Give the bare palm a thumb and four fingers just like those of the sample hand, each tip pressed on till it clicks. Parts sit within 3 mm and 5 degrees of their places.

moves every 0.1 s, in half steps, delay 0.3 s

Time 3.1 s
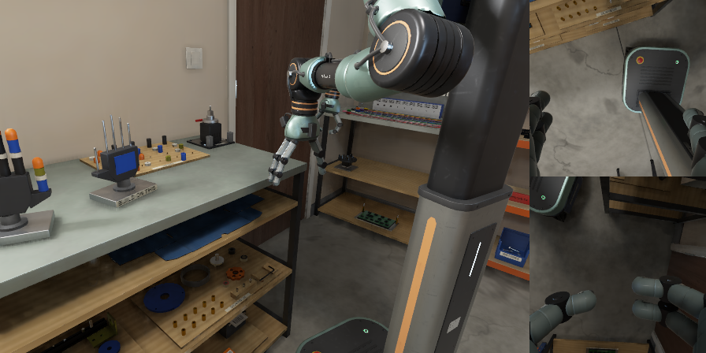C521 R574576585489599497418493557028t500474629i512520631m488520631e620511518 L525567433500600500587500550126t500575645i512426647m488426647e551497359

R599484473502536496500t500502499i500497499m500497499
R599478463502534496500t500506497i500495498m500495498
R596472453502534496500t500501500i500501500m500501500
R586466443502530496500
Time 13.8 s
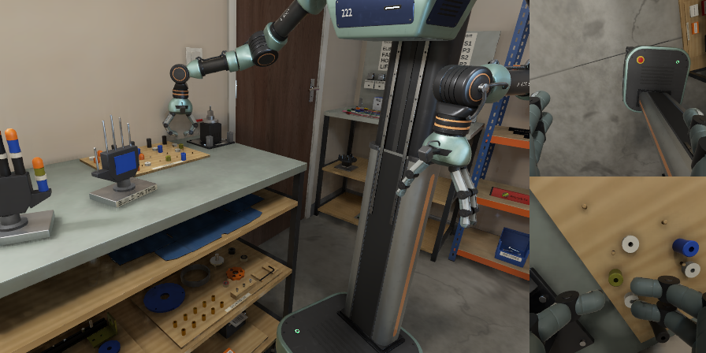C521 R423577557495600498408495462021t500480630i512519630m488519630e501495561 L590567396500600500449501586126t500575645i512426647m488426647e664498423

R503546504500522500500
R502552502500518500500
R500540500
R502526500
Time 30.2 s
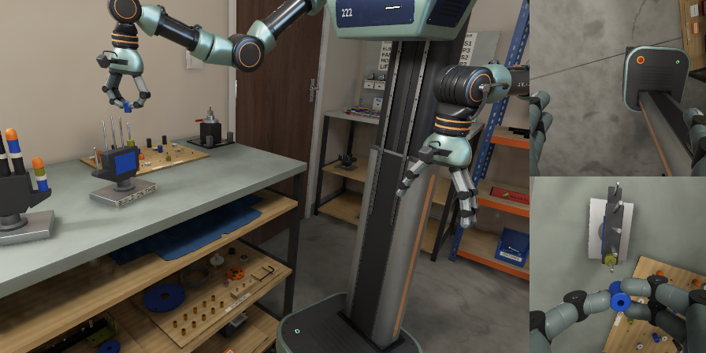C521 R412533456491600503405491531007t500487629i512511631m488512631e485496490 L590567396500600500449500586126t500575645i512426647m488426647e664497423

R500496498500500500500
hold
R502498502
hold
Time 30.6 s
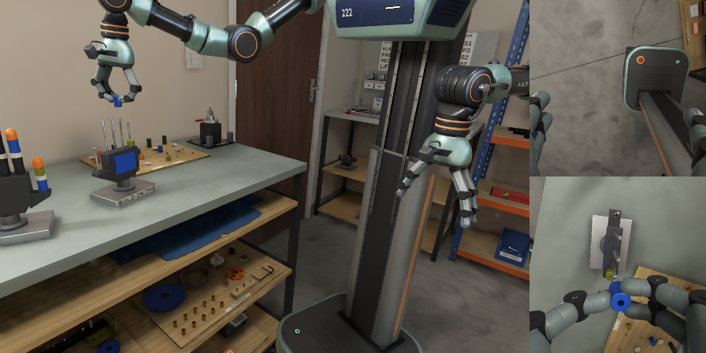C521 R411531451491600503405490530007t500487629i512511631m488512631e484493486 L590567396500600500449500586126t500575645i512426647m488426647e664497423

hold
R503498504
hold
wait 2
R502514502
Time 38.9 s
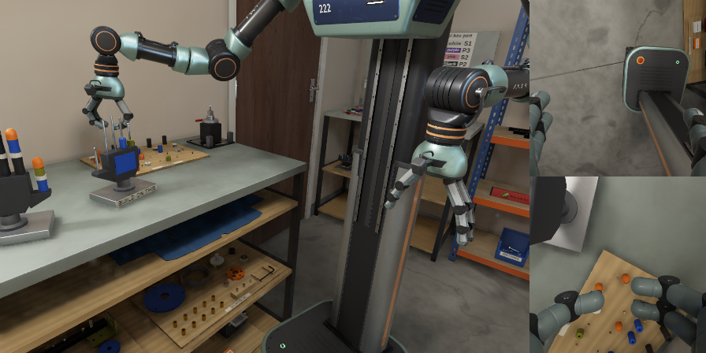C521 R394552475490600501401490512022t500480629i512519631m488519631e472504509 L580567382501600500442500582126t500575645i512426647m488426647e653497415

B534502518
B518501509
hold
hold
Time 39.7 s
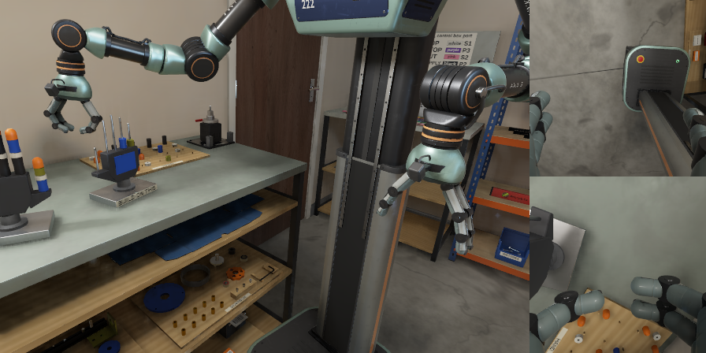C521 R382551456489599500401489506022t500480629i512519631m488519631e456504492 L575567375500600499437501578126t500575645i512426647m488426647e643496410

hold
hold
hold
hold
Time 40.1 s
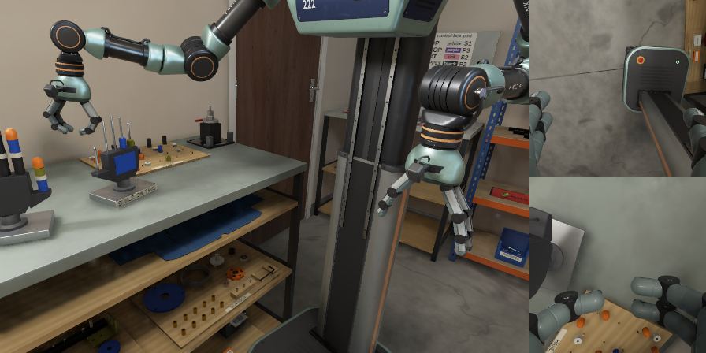C521 R379553453490600501401490506022t500480629i512519631m488519631e455504491 L572567372501600500437500578126t500575645i512426647m488426647e642498410

R500502498 L500504498
R498516494e498514496 L498516496e498518498
R500532496e500532500 L498530498e500534500
R502544500e500544500 L500544500e498544502
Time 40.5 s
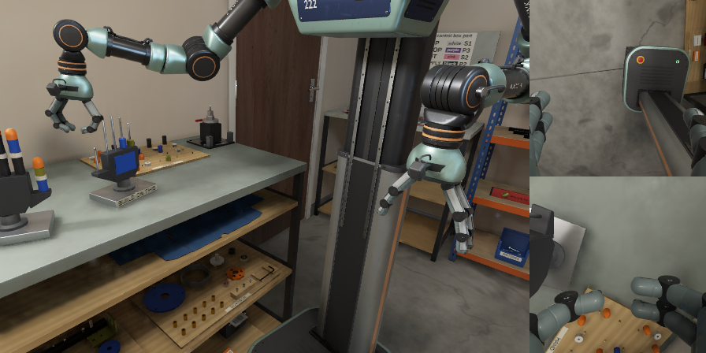C521 R381552454490599500401490506022t500480629i512519631m488519631e456504491 L573567373500600500437500578126t500575645i512426647m488426647e642498410

R502550502e502544498 L502552502e496546506
R504546502e502544500 L504548502e498544504
R504540502e500542500 L504542502e500542500
R502536502e498540500 L502538500e500542498
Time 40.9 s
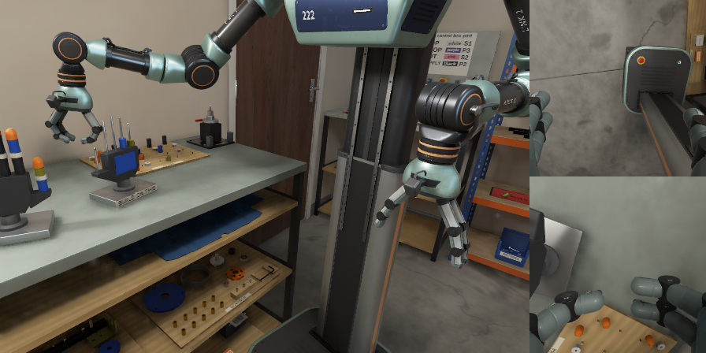C521 R380561453490599500401490506022t500480629i512519631m488519631e456512490 L573576373500600500437500578126t500575645i512426647m488426647e641506411

R500532500e498540500 L502534500e502540496
R502518500e498532502 L502520500e506532492
L502508500
hold
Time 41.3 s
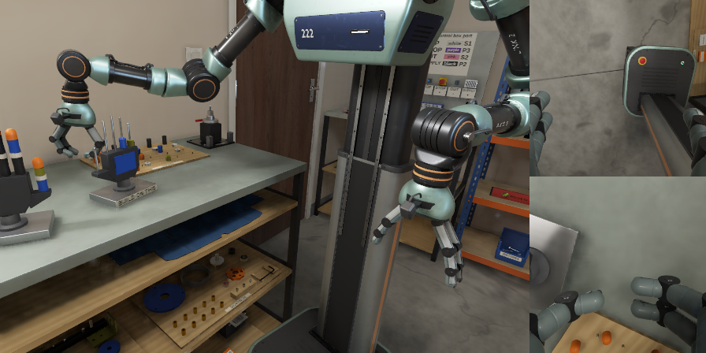C521 R380570453490599500401490506022t500480629i512519631m488519631e456521491 L573585373500600500437500578126t500575645i512426647m488426647e641515411

hold
hold
hold
R496500528500498500500
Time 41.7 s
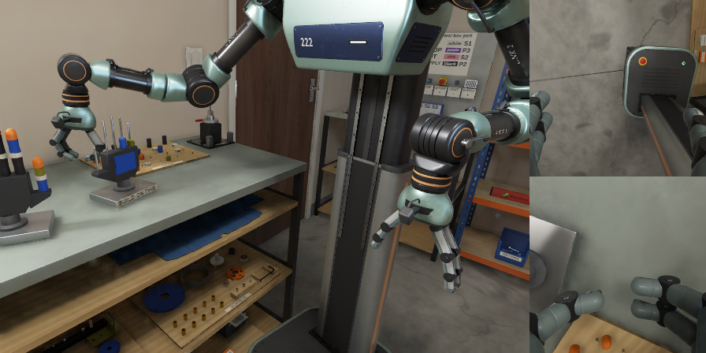C521 R380570454490599500401490506022t500480629i512519631m488519631e455523491 L573586373500600500437500578126t500575645i512426647m488426647e642517410

R492500560
R490500588500496500500
R488498598500494500500
R486498606500492500500
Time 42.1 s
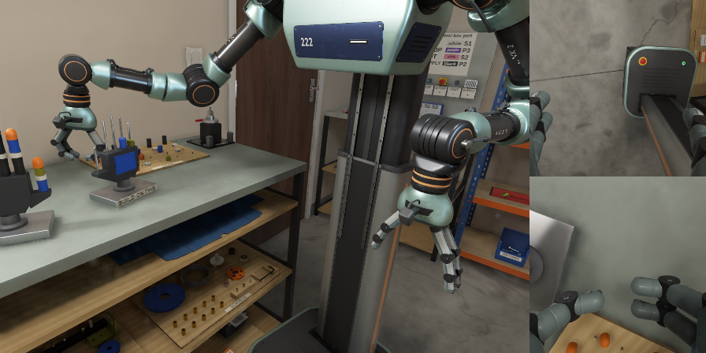C521 R380571457490599501401490505022t500480629i512519631m488519631e455522492 L573586372500600500437500578126t500575645i512426647m488426647e642517410

R486500608500492500500
R486500604500492500500
R486500606500492500500
R488500604500492500500
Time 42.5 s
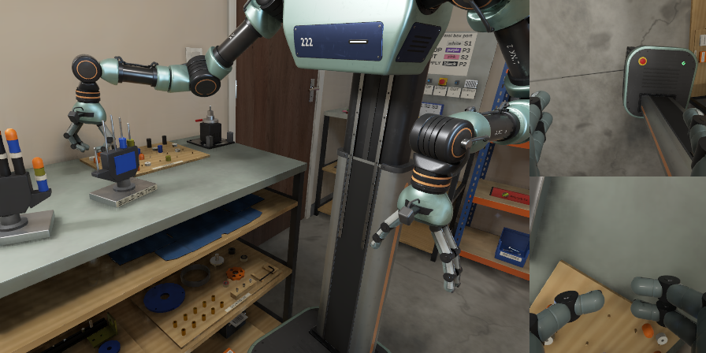C521 R376571481490600500400490500022t500480629i512519631m488519631e455515512 L573586373500600500437500578126t500575645i512426647m488426647e642517410

R488502604500494500500
R486504604500494500500
R486506606500492500500
R488506594
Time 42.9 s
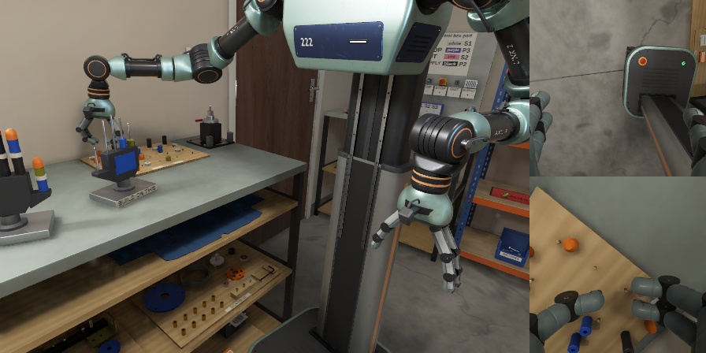C521 R373572503491600499401491495022t500480629i512519631m488519631e455506523 L573586373500600500437500578126t500575645i512426647m488426647e642517410

R488506584500496500500
R492508564500496500500
R494508550
R498504526
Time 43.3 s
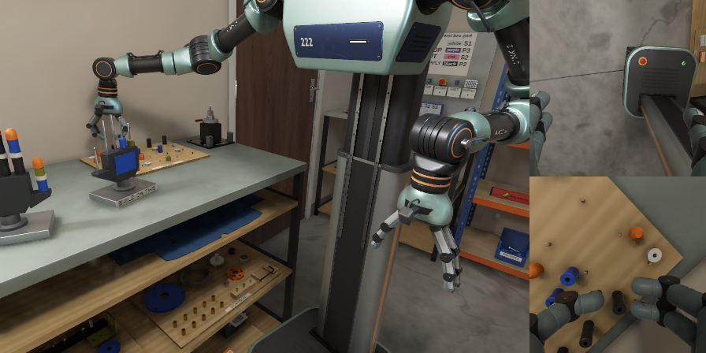C521 R370574523491600498401491490022t500480629i512519631m488519631e453501526 L573586373500600500437501578126t500575645i512426647m488426647e642517410

hold
hold
hold
hold
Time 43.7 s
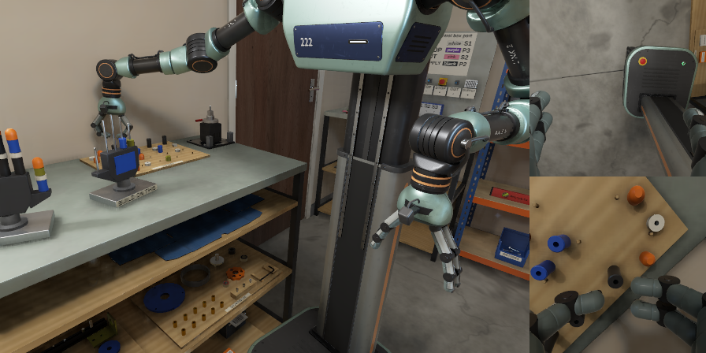C521 R369575530491600498401491489022t500480629i512519631m488519631e452500524 L573586373500600500437501578126t500575645i512426647m488426647e642517410

hold
R502498498
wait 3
R502514498
R502532498
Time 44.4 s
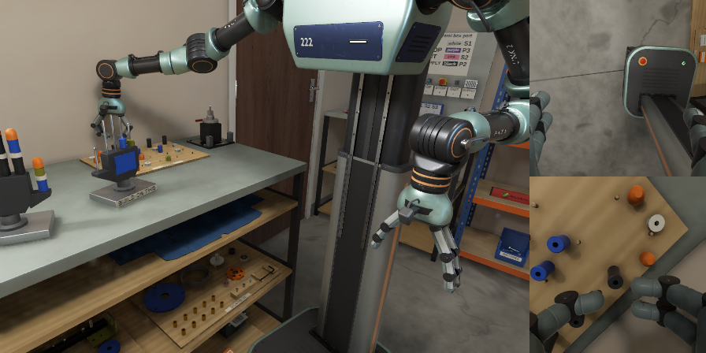C521 R369575530491600499401491489022t500480629i512519631m488519631e452501524 L573586373500600500437501578126t500575645i512426647m488426647e642517410

R502538498502498502500
R502534500
R502526500
R502516498500500500500
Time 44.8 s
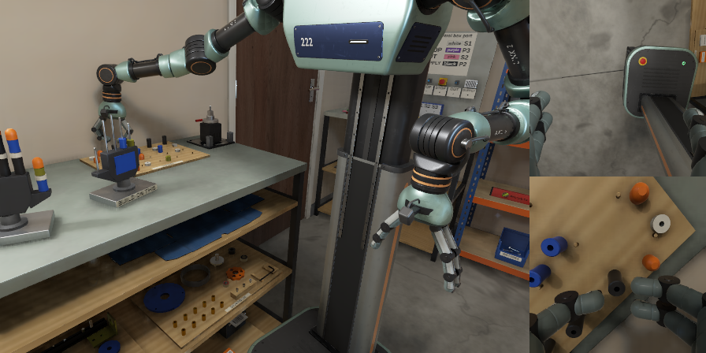C521 R369581530491600499401491489022t500480629i512519631m488519631e451503521 L573586373500600500437501578126t500575645i512426647m488426647e642517410

hold
R502500500
hold
hold
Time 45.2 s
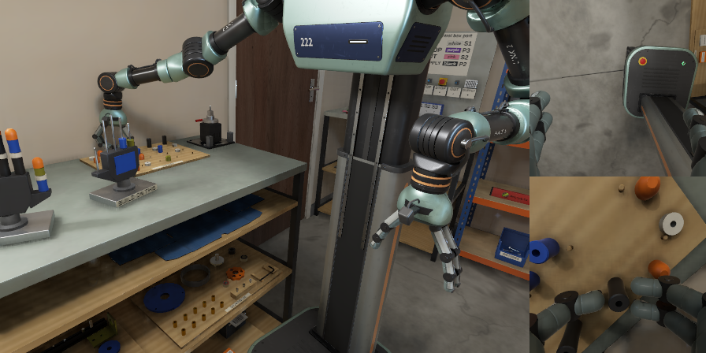C521 R369585529491600499401491488022t500480629i512519631m488519631e449504518 L573586373500600500437501578126t500575645i512426647m488426647e642517410

Rt500505500i500496500m500495500
R502496502i500495500
Rt500505500i500495500m500495500
R502494500t500503500i500495500m500495500
R502480496t500503500i500495500m500495500
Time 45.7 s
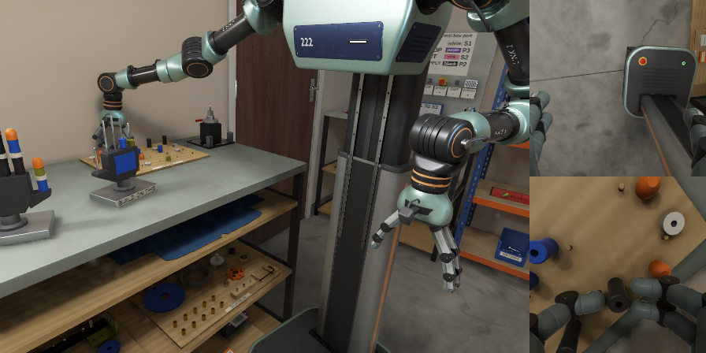C521 R369585530491600499401491488018t500482629i512518631m488517631e449504517 L573586373500600500437501578126t500575645i512426647m488426647e642517410

R504464488500502500500t500498500i500495500m500499500
R504456468500504500500t500500499i500499499m500498499
R506458446500508500500t500503497i500498498m500496497
R506456424500512500500t500506497i500498498
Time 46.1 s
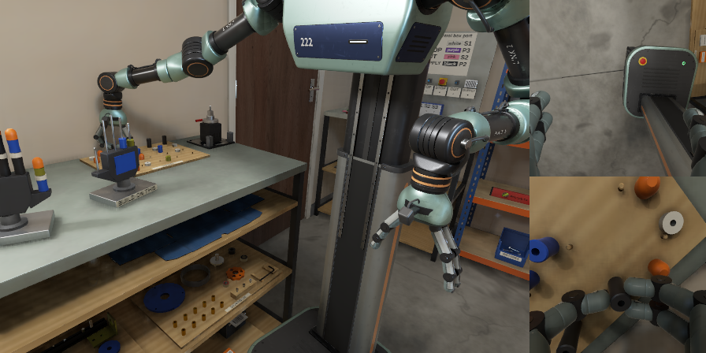C521 R368583529491600499401491488010t500485630i512512631m488512632e451503520 L573586373500600500437501578126t500575645i512426647m488426647e642517410

R504454410498514500500
R504454402498516500500t500505498i500497499m500496499
R504452398500516500500t500505498
R506452398500514500500i500496498m500495498
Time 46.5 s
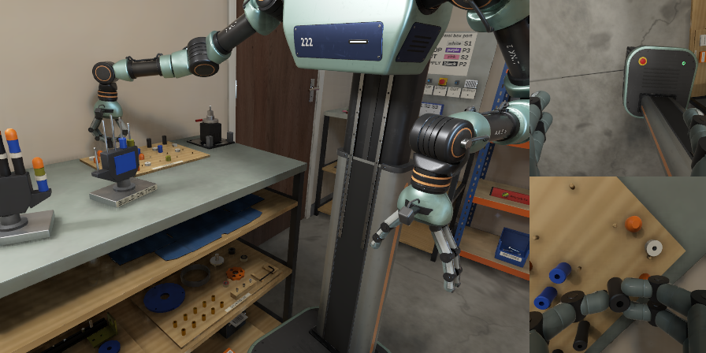C521 R369574517490600500401490495008t500486628i512511630m488511630e453504523 L573586373500600500437501578126t500575645i512426647m488426647e642517410

R506452396498514500500
R506452396498514500500
R506452396500514500500
R506452396500512500500
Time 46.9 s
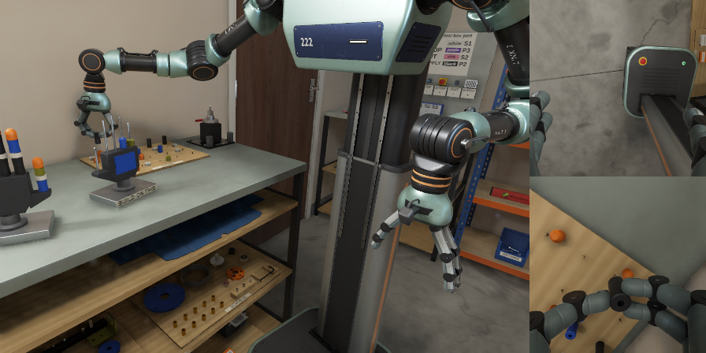C521 R370565496490600501401490506008t500486629i512511630m488511631e451508517 L573586373500600500437501578126t500575645i512426647m488426647e642517410

R506452396500512500500
R506454400500512500500
R506452396500510500500
R506452400500510500500
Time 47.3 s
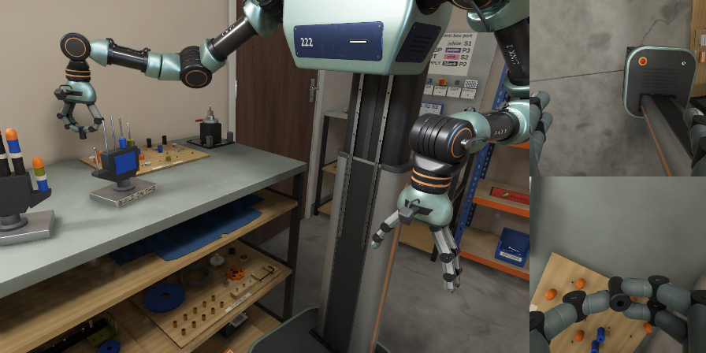C521 R370555474490600501402490516008t500486629i512511630m488511631e448512502 L573586373500600500437501578126t500575645i512426647m488426647e642517410

R506452400500510500500
R508452400500510500500
R508450398500508500500
R508452400500508500500
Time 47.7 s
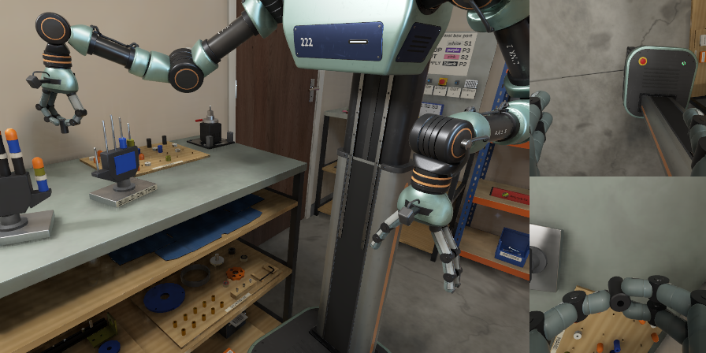C521 R371546453490600502403490524008t500486629i512511630m488511631e445511482 L573586373501600500437501578126t500575645i512426647m488426647e642517410

R506452402500508500500
R506452406500508500500
R508454412
R508460424500504502500
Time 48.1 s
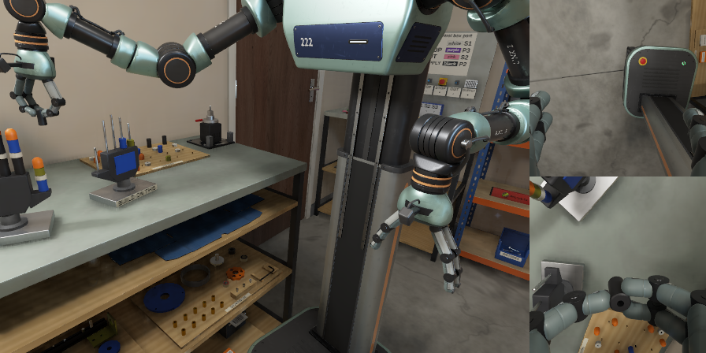C521 R372536431491600503405491530008t500486629i512511630m488511631e443504462 L573586373500600500437501578126t500575645i512426647m488426647e642517410

R506468440
R504482466
R502492490
hold
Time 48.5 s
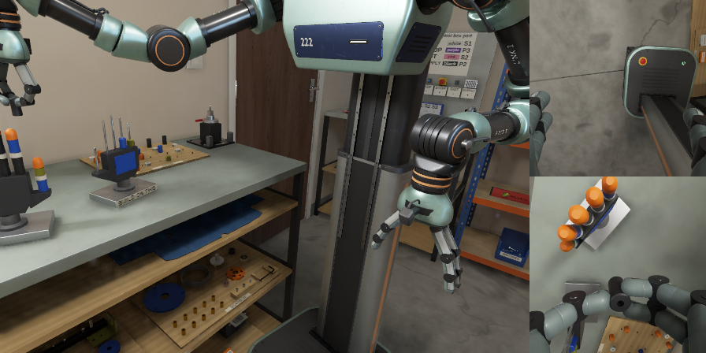C521 R373527414491600504406490534008t500486629i512511630m488511631e443495449 L573586372500600500437500578126t500575645i512426647m488426647e642516410

hold
hold
hold
R502498502
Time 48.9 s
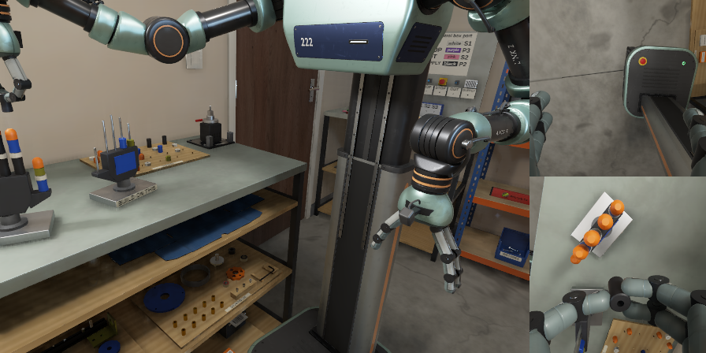C521 R373526411491599503406490533008t500486629i512511630m488511631e443493448 L573586373500600500437500578126t500575645i512426647m488426647e642516410

R502500504
hold
R502498502
hold
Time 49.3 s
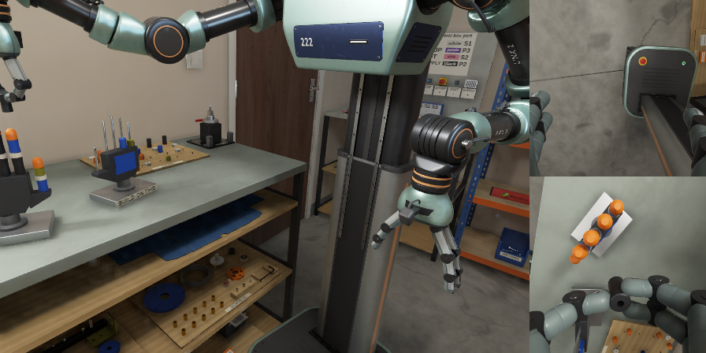C521 R373526411491600503406490533008t500486629i512511630m488511631e443494448 L573586372500600500437500578126t500575645i512426647m488426647e642516410

hold
B497499500
B488498501
B474495503
B460492504
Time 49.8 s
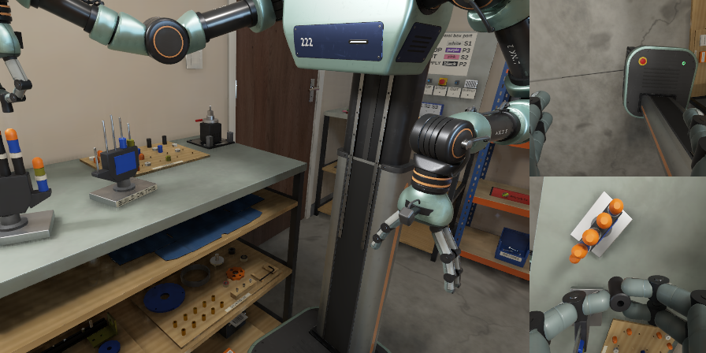C521 R373526411491600503406490533008t500486629i512511630m488511631e443494448 L573586373500600500437500578126t500575645i512426647m488426647e642516410

B448489505
B442488505
B438488506
B439488506
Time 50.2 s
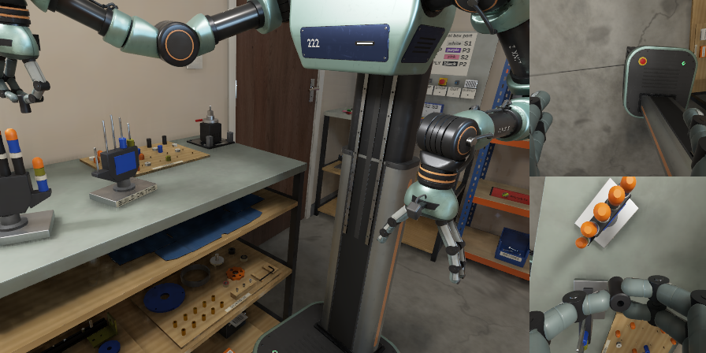C521 R383526421491599503406490532008t500486629i512511630m488511631e453494459 L583586384500600500437500577126t500575645i512426647m488426647e653516423

B443488506
B449489505
B460492504
B471495503
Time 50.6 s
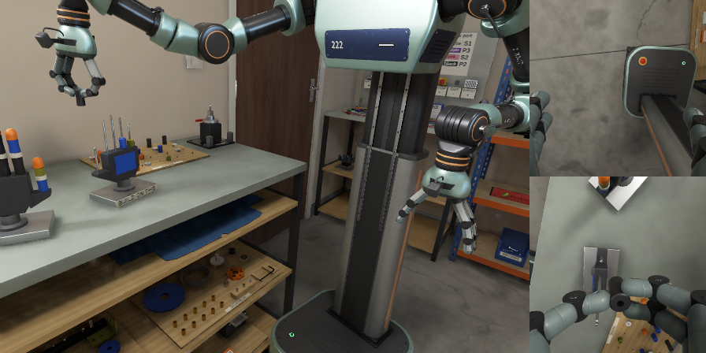C521 R401526439491600503405490531008t500486629i512511630m488511631e470493477 L601586406500600500435500576126t500575645i512426647m488426647e669517445

B486497501
hold
hold
hold
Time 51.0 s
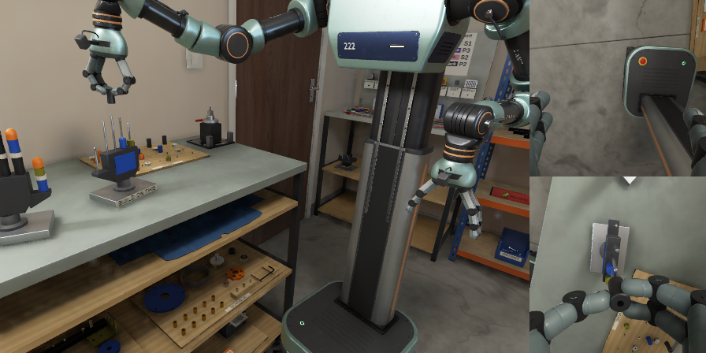C521 R410525448490599502405490530008t500486629i512511630m488511631e478493487 L611586417500600499435501576126t500575645i512426647m488426647e678517456

hold
hold
hold
hold
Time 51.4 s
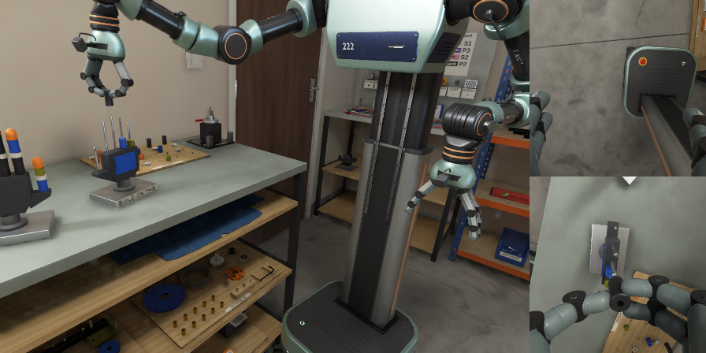C521 R408527446491600503405490530008t500486629i512511630m488511631e477494486 L609586415501600500435500576126t500575645i512426647m488426647e677517455

hold
hold
hold
hold
